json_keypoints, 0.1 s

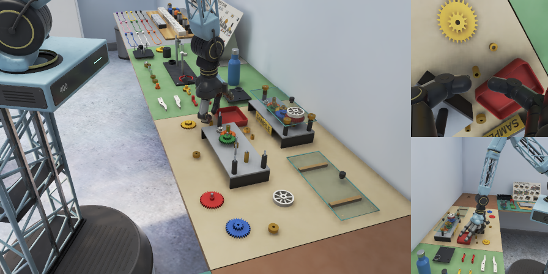R 506 300 45, 4 13 -99, 26 96 14, 23, tips 0 -24 158, 30 119 162, 0 22 160, -30 125 157. Base. Camera 669 -787 666, -14 83 -54, 99 17 0
{"arm": {"points": [502.0, 284.0, 163.4, 500.7, 279.7, 41.6, 511.7, 320.5, 47.5], "thumb": [0.0, -23.9, 157.7], "index": [30.3, 118.9, 162.0], "middle": [0.0, 22.1, 160.3], "ring": [-30.3, 124.7, 156.8]}, "base": [0.0, 0.0, 0.000]}

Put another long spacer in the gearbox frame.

{"arm": {"points": [502.5, 283.9, 147.1, 501.3, 279.8, 25.3, 512.1, 320.2, 31.2], "thumb": [0.0, -22.9, 157.7], "index": [30.3, 124.5, 156.4], "middle": [0.0, 21.7, 160.5], "ring": [-30.3, 124.7, 157.4]}}
